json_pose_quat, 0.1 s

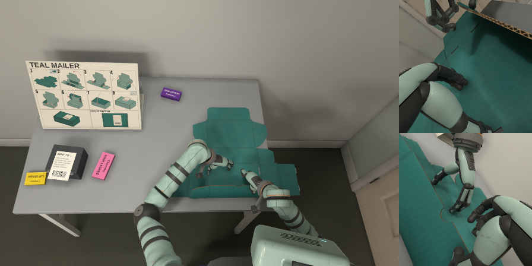R 469 -36 841, 16 7 -98, 89 42 18, 27, tips 11 13 90, 13 67 92, 5 37 63. L 547 61 793, 2 -4 -100, -9 100 -4, 71, tips 14 3 104, 18 -81 106, 5 -81 105. Base. Camera 79 242 1974, 47 -8 -88, -3 -100 7
{"right": {"position": [0.469, -0.036, 0.841], "rotation": [0.049, 0.535, 0.840, 0.074], "gripper": 0.027, "thumb": [0.011, 0.013, 0.090], "index": [0.013, 0.067, 0.092], "middle": [0.005, 0.037, 0.063]}, "left": {"position": [0.547, 0.061, 0.793], "rotation": [0.008, -0.045, 0.999, -0.019], "gripper": 0.071, "thumb": [0.014, 0.003, 0.104], "index": [0.018, -0.081, 0.106], "middle": [0.005, -0.081, 0.105]}, "base": [0.000, 0.000, 0.000]}

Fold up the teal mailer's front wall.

{"right": {"position": [0.447, -0.036, 0.846], "rotation": [0.048, 0.534, 0.841, 0.073], "gripper": 0.026, "index": [0.013, 0.068, 0.092], "middle": [0.006, 0.037, 0.062]}, "left": {"position": [0.546, 0.062, 0.781], "rotation": [0.002, -0.045, 0.999, -0.011], "gripper": 0.068, "thumb": [0.016, -0.001, 0.106], "middle": [0.005, -0.081, 0.106]}}
